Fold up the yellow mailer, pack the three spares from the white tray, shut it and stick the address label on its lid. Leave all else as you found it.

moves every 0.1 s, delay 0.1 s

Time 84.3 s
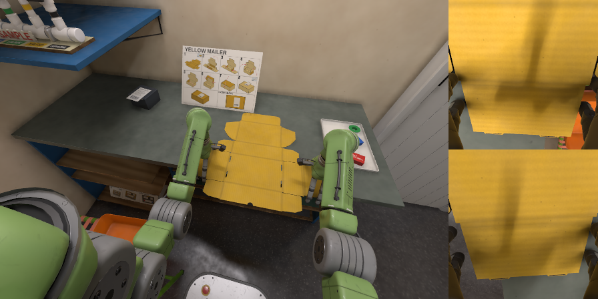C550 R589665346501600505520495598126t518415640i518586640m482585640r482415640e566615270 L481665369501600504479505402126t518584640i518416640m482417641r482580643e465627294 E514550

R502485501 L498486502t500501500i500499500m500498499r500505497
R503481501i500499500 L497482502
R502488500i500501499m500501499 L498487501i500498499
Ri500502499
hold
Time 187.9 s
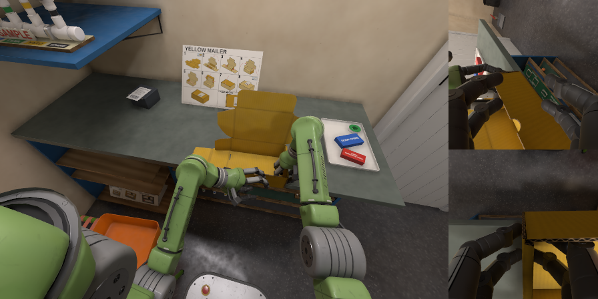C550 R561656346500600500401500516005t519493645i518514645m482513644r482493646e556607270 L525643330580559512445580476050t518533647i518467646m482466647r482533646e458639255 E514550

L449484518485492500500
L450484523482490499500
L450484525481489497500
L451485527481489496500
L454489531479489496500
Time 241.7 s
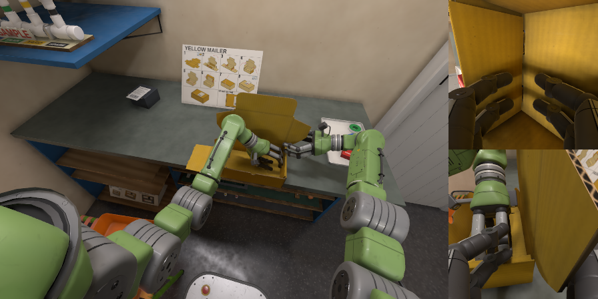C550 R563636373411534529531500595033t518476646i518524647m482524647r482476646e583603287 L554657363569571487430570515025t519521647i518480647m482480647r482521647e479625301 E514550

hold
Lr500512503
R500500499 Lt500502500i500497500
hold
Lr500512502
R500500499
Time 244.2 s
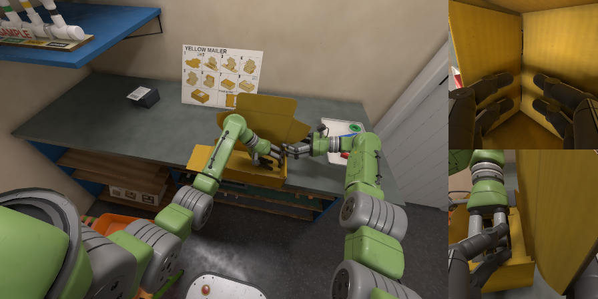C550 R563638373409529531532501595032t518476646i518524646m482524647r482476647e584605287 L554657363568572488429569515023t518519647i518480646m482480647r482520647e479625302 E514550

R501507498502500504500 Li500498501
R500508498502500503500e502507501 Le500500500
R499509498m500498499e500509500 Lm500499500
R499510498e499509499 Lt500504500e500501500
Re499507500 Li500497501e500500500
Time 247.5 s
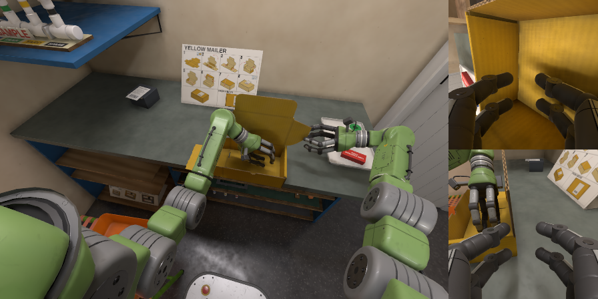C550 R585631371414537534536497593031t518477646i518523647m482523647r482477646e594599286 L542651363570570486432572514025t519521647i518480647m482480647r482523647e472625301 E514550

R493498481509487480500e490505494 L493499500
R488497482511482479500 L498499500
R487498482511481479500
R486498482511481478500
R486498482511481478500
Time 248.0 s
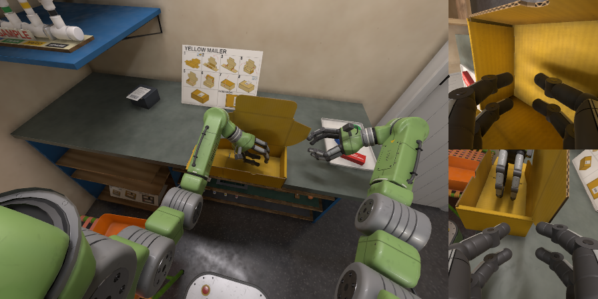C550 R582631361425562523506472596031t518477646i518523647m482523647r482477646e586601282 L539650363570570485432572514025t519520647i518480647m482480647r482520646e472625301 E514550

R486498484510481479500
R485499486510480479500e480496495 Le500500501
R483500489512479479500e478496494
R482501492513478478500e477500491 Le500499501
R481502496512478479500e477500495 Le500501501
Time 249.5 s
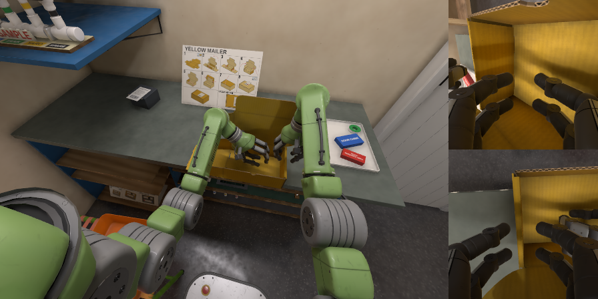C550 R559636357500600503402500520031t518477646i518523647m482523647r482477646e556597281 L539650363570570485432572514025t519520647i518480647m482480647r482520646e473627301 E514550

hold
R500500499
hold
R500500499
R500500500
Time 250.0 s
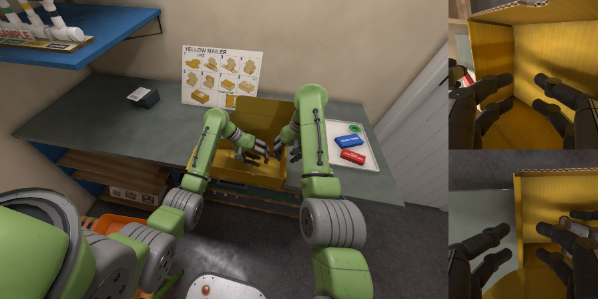C550 R559637357500600503402499521031t518477646i518523647m482523647r482477646e556597281 L539651363570570485432572514025t519520647i518480647m482480647r482520646e472627301 E514550

hold
hold
hold
R500509497498500500500i500498500m500498500r500501500 L479495502t500495500i500505500m500506500r500495500
R501519495496500500500t500507498i500489497m500489497r500510497 L457491505t500490500i500510500m500510500r500490500
R500526496t500502500i500498500m500498500r500502500 L448491507500500499500t500494498i500509497m500509497r500491497
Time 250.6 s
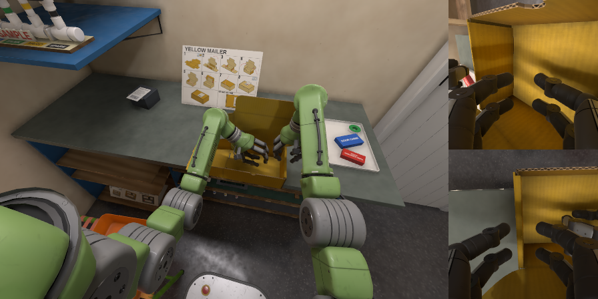C550 R559640357500600501402499521029t518477646i518522647m482522647r482478646e556598282 L533649364570570486432572514019t519518647i518482647m482483647r482518646e468627301 E514550

R500529498t500505499i500492498m500492498r500507498 L448493508500499498500t500499500i500501500m500502500r500499500
R500531498t500512496i500483494m500483494r500516494 L448495509500497498500t500497501i500502501m500502501r500498501
R501530498t500499501i500502501m500502501r500498501 L448497509499496498500t500492497i500511496m500511496r500490496
R501519498r500493503 L449498510499495497500t500499500i500501500m500501500r500500501
Rt500492503i500512504m500511504r500490504 L449499512499494496500t500498499i500503499m500503499r500497499
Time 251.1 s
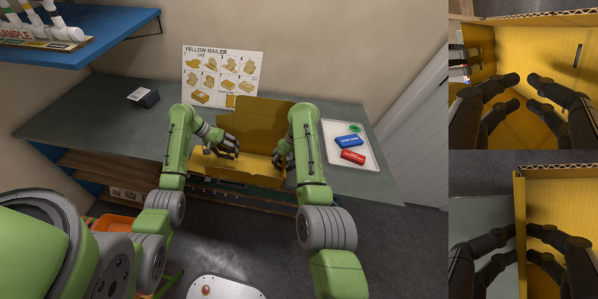C550 R560655356500600499402500521017t518482646i518515646m482516646r482483645e556607281 L503646370574566490435575509000t519508645i518493644m482493645r482508644e457626302 E514550

Rt500497501i500506501r500496501 L452503517499491496500t500492497i500511495m500511495r500489495
Ri500502500m500502500 L455505522500487495500t500501500i500500501m500501500r500499500
Rr500501500 L458507526500484494500t500496498i500508497m500508497r500492497
R500499499i500499500 L462508527500483494500t500503502i500496502m500496502r500503502
L477504518501488497500m500496502
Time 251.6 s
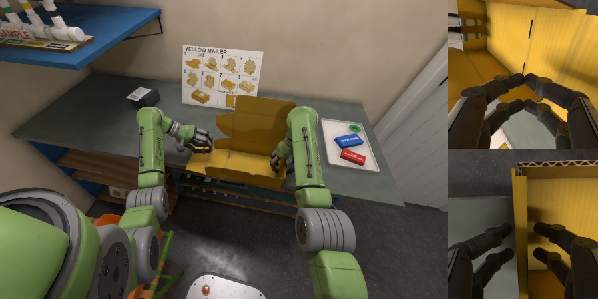C550 R560655356500600500402500521026t518479647i518521647m482520647r482480647e556607281 L481649381581559505441581495000t519508645i518495644m482494645r482507645e446626303 E514550

L492501506
hold
hold
hold
hold
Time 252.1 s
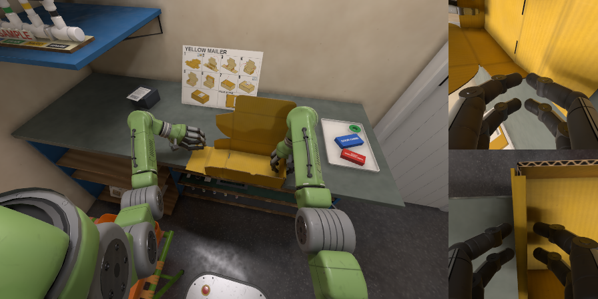C550 R560655357500600500402500521025t518479647i518520647m482520647r482480647e556607281 L477650385581557512443582492004t519510647i518491646m482490647r482509646e445626303 E514550

L502499498
R501499499
hold
R501499498
L501499499
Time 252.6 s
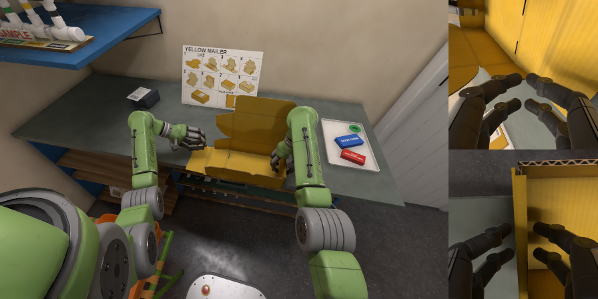C550 R560655356500600500402500521025t518479647i518520647m482520647r482480647e556607281 L478650384581557512443582492004t519510647i518491646m482490647r482509646e445626303 E514550

hold
Rt500506500i500495500m500495500r500506500
hold
Rt500506500i500495500m500495500r500506500
Rt500506500i500495500m500495500r500506500
Rt500506500i500495500m500495500r500506500
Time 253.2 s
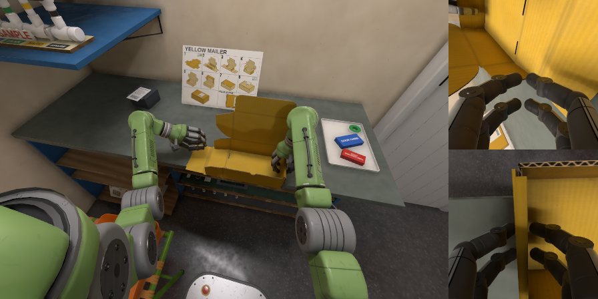C550 R560655356500600500402500521010t518488647i518514647m482514647r482488647e556607280 L478650384581557512443582492004t519510647i518491646m482490647r482509646e445626303 E514550

Rt500506500i500495500m500495500r500506500
Rt500500499i500499500m500495500r500502500
Rt500506497i500491496m500492497r500509496
Rt500516492i500478489m500480489r500522488
Rt500524487i500468481m500469481r500533479
Rt500524486i500466479m500467479r500534478
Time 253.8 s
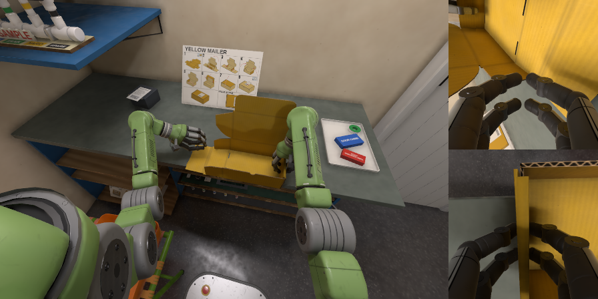C550 R560655356500600500402500521004t518491646i518511646m482511646r482491647e556607280 L478650384581557512443582492004t519510647i518491646m482490647r482509646e445626303 E514550

Rm500468480
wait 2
Rt500523487
hold
R500499496
R499498491
R498498490
R499498494
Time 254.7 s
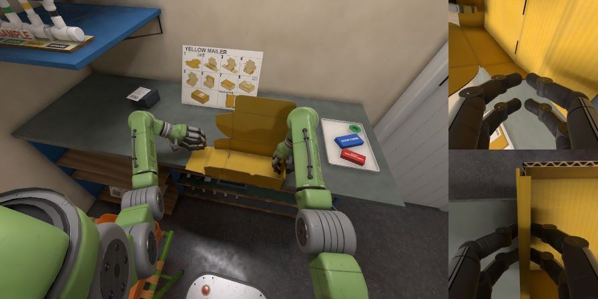C550 R560655354500600500402500521003t518492646i518511646m482510646r482491646e556608278 L478650384581557512443582492004t519510647i518491646m482490647r482509646e445626302 E514550

hold
hold
hold
hold
R501499498t500512494i500482491m500482491r500518491
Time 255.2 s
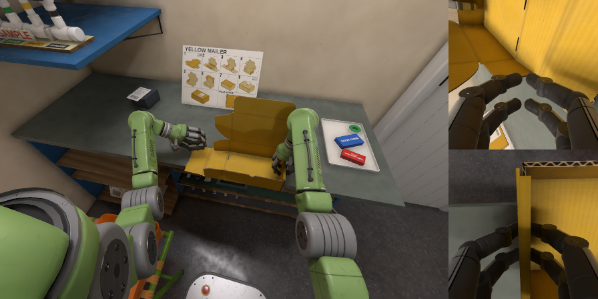C550 R560655354500600500402500521003t518492646i518511646m482510646r482491646e556608278 L478650384581557512443582492004t519510647i518491646m482490647r482509646e445626303 E514550

Rt500501500i500499500m500499500r500501500
R501500498t500499500i500501500m500501500r500499500
Rt500499500i500501500m500501500r500499500
Rt500498499i500501499m500501499r500499499
R500500499t500498499i500502499m500502499r500498499
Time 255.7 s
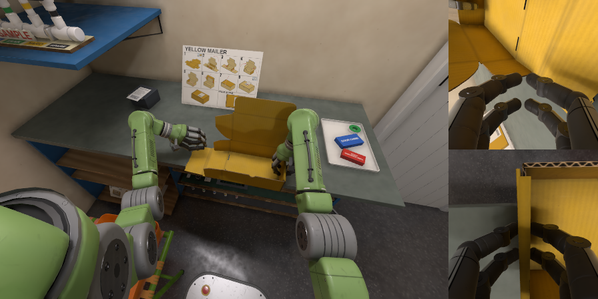C550 R560655353500600500402500521009t518489646i518514647m482513646r482489647e556608278 L478650384581557512443582492004t519510647i518491646m482490647r482509646e445626303 E514550

Rt500491500i500508500m500509500r500490500
R499500499t500486500i500514500m500514500r500484500
R498501500t500483500i500517500m500517500r500482500
R497502500t500482500i500518500m500518500r500482500
R497502500t500482500i500518500m500518500r500482500
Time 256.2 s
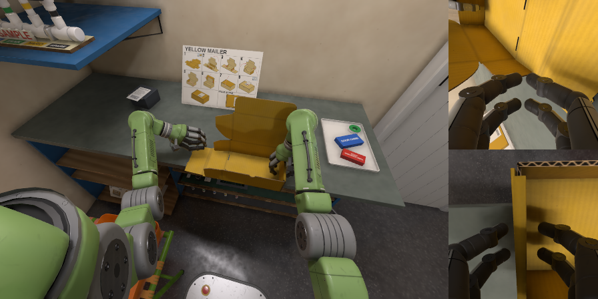C550 R559656354500600500402500521052t518466646i518534646m482534646r482467647e556608278 L478650384581557512443582492004t519510647i518491646m482490647r482509646e445626303 E514550

R497503499t500485500i500515500m500516500r500484500
R497503499m500509500
R497504499r500495500
R496504500
R496505500
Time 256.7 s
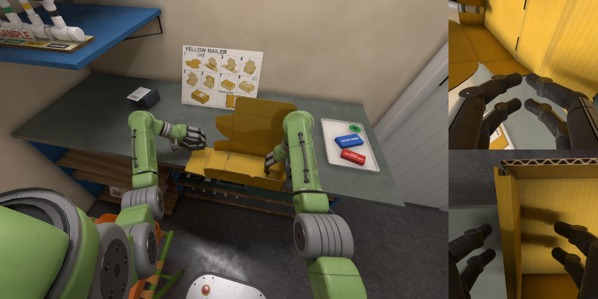C550 R557658354500600500402500521075t518455646i518546646m482545646r482454647e555609278 L478650384581557512443582492004t519510647i518491646m482490647r482509646e445626303 E514550

R496505500
R496506500
R496506500
R496505500
R496505499
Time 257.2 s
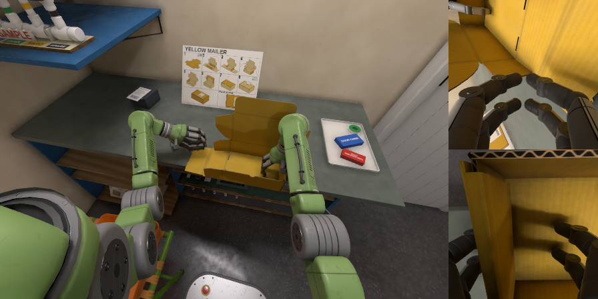C550 R554661355500600500402500521075t518455646i518545646m482544646r482454647e554610278 L478650384581557512443582492004t519510647i518491646m482490647r482509646e445626303 E514550

R496507499m500502501
R497507499i500503501m500504501
Ri500505501
Ri500506501m500507501
Ri500507501m500508501
Ri500508501m500509501 L501500501
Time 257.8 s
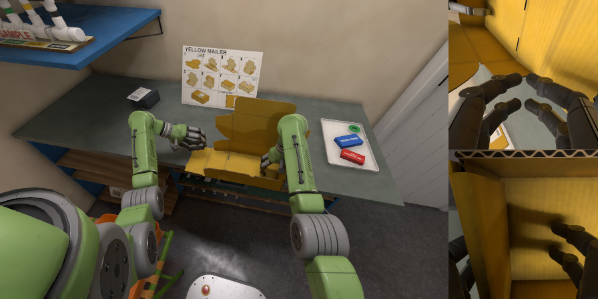C550 R554661356499600501402499520072t518455646i518542646m482542646r482454647e554611279 L478650385581557512443582492004t519510647i518491646m482490647r482509646e445626304 E514550

Ri500509501m500510501 L503500506500499500500
Ri500509501m500510501 L505501511500497500500
Ri500510501m500510501 L506502514500496500500
Rm500510500 L507502515500496500500
Ri500510501m500510500 L507502514500497500500
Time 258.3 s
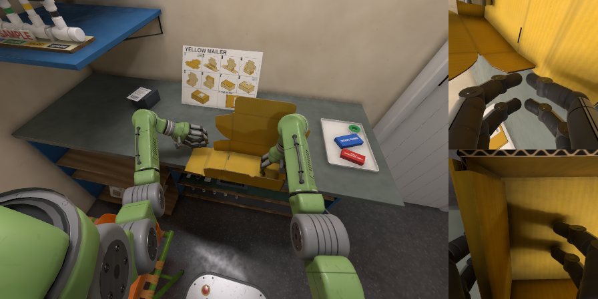C550 R554661356498600501402498520074t518455646i518544647m482545647r482454647e554611279 L480651391580557515444582489004t519510647i518491646m482490647r482509646e446625306 E514550

Rm500509500 L507501514500497500500
Rm500504500 L506501514501496500500
Ri500511501m500496500 L506502514501496500500
Rm500493500 L507502514500496500500
L509502513
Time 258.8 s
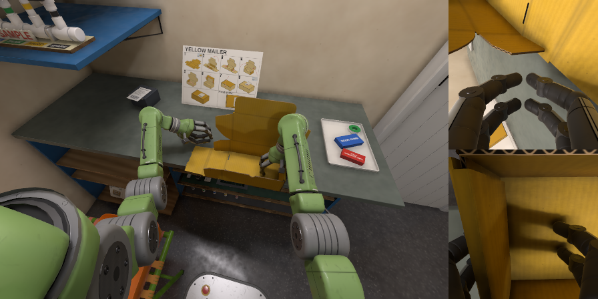C550 R554661356498600500402498520074t518455646i518544647m482549647r482454647e554610279 L484652399580557520445582485004t519510647i518491646m482490647r482510646e447622310 E514550

Ri500512501m500496500 L520503505500504501500
Ri500513500 L530504494501510500500
L523503481501509500500
Ri500514500 L509501472500506500500
L503500467500506500500
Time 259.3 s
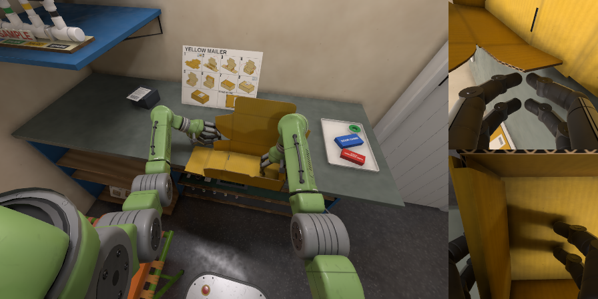C550 R553661356498600500402498520076t518454646i518547647m482547647r482454647e554610279 L493654393581557511443582492004t519510647i518491646m482490647r482510646e451623310 E514550

Rm500498500 L504499467500508500500
L509499469499514500500
Ri500507500 L515499471499520500500
L519500471500520500500i500499501
Ri500506500 L521500472500516499500
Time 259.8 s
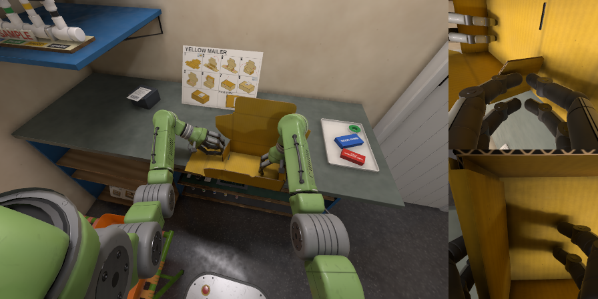C550 R553661356498600501402498520079t518454646i518549647m482546646r482454647e554610279 L500653376581558490443582507003t519510647i518491646m482490647r482510646e454625306 E514550

L523500475499510499500i500498501
Ri500505500 L527499482499505500500
Ri500504501 L528499494m500497501
L526500506500501500500
Ri500503501m500498501 L521500512i500501500m500497501
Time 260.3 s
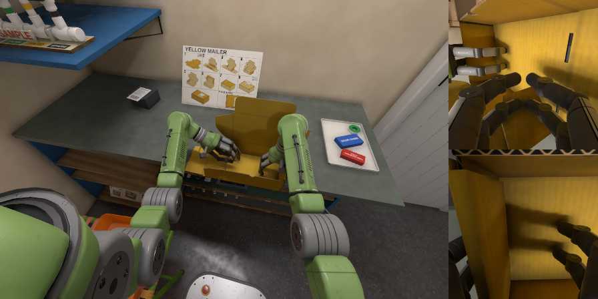C550 R553661356498600501402498520079t518454646i518549647m482546646r482454647e554610279 L513653371580557482444582512005t519510647i518489647m482491646r482510646e459626305 E514550

L513500511m500497501
Ri500502501 L495499498
Ri500501500 L478499486
L468499490
Ri500500501 L467499504500498500500
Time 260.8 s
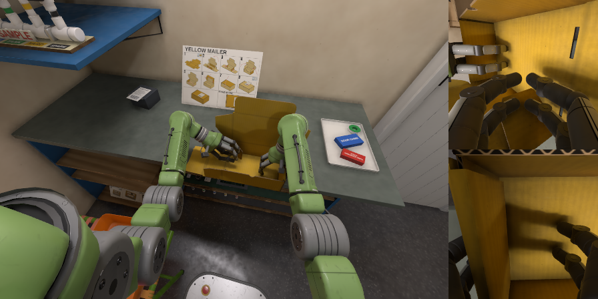C550 R553661356498600501402498520079t518454646i518549647m482546647r482454647e554611279 L508653370580557482444582513004t519510647i518490647m482489647r482510646e458626304 E514550

L470500520500493500500m500501500
Ri500500501 L472500526500489500500e487498508
Ri500499500m500499500 L466499509500494500500e485501503
L458497486500503500500
R501507497 L455496472500507500500
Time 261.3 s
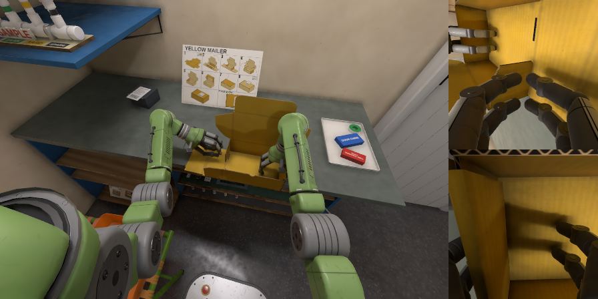C550 R553660356498600501402498520078t518454646i518548646m482545646r482454647e554610279 L490652374581557489444582508004t519510647i518490647m482489647r482510646e450624305 E514550

Ri500499501 L457498467501507500500
Ri500498501m500500501 L467499459507506500500
L477499451513504499500
Ri500498501m500501501 L483498445517502497500
L490498447516501497500
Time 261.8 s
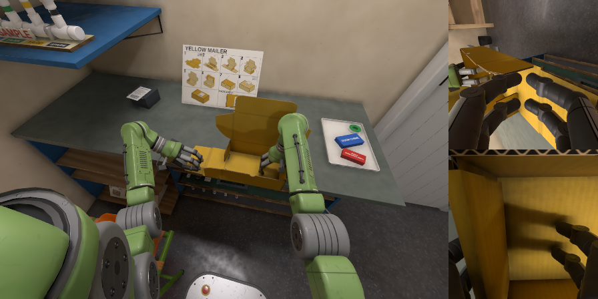C550 R553660356498600501402498521078t518454646i518548646m482545646r482454647e554610279 L473651352581558493446580526004t519510647i518490647m482490647r482510646e447627284 E514550

Ri500497501 L508502466503502499500
L525505487489502500500
Ri500496501m500501500 L531505503482502502500
L528504512482501503500
Ri500495501 L523501522489500503500
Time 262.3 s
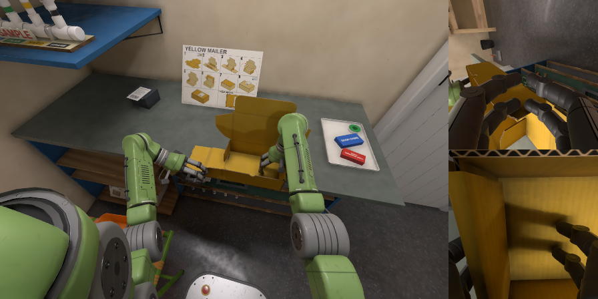C550 R553660356498600501402498521078t518454646i518548647m482545647r482454647e554610280 L483653345580557484445582515004t519510647i518490647m482490647r482510646e451625281 E514550

L520500529
Ri500495501 L523499529
Ri500494501 L529499525
Rm500502501 L533499519
L535499512m500499500
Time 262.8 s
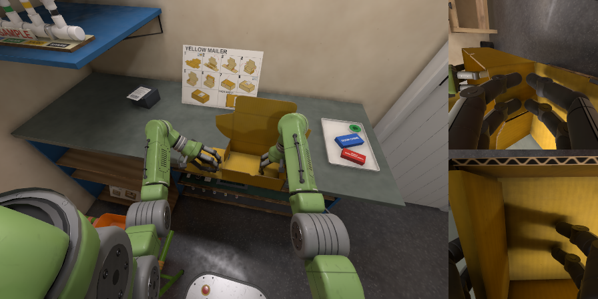C550 R553660356498600501402498521077t518454646i518547647m482545647r482454647e554610279 L498653360580557481444582512002t519510647i518492646m482490647r482510646e454625294 E514550

Rm500503501 L535500501
Ri500494500 L532500491i500496501
Rm500504500 L525500485
L515499486i500496501
Ri500493500m500504500 L498499499i500497501
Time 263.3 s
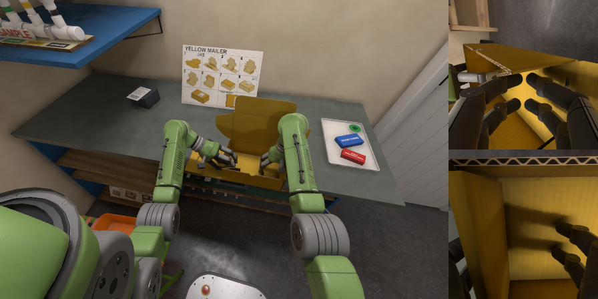C550 R553660356498600501402498521078t518454646i518548646m482545646r482454647e554610279 L511653356580558482444582513004t519510647i518490646m482490647r482510646e458628291 E514550

L482500512
L472500513i500498500
Ri500492501 L470500505i500499500
Ri500492501m500504501 L471500493
Ri500492501 L475500484500500500500i500501500
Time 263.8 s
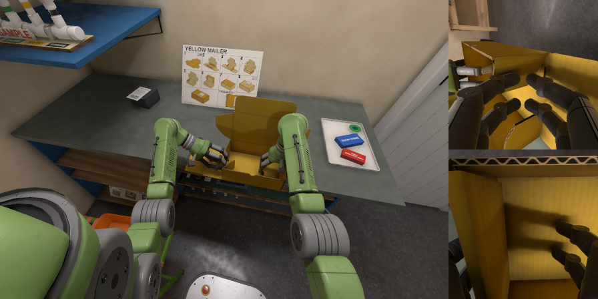C550 R553660356498600501402498521077t518454646i518547646m482545646r482454647e554610279 L498653358580557482444582513006t519510647i518488647m482490647r482510646e454625293 E514550

Ri500491501m500505501 L485499488
L495499495i500502500
hold
hold
Rm500506500
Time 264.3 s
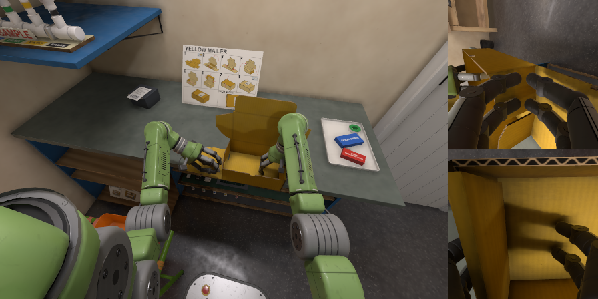C550 R553660356498600501402498521077t518454646i518547647m482545647r482454647e554610279 L493653356580557482444582512004t519510647i518490647m482490647r482510646e453625291 E514550

Ri500490500
L501500500
hold
hold
Le500484501
Ri500490501 Le499484501
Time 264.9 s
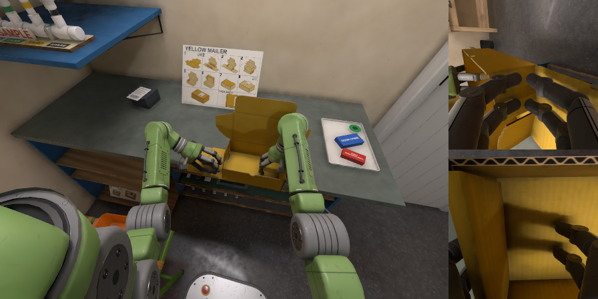C550 R553660356498600501402498521077t518454646i518547646m482547646r482454647e554610279 L494653356580557482444582513004t519510647i518490647m482490647r482510646e453625291 E514550

hold
Rm500503501 L488498496501500500500t500505500i500494500m500495500r500506500
L467494490504500499500t500511500i500489500m500489500r500512500
L454496481509500498500t500515500i500484500m500484500r500516500
Rm500501500 L453504472516500497500t500516500i500483500m500483500r500518500
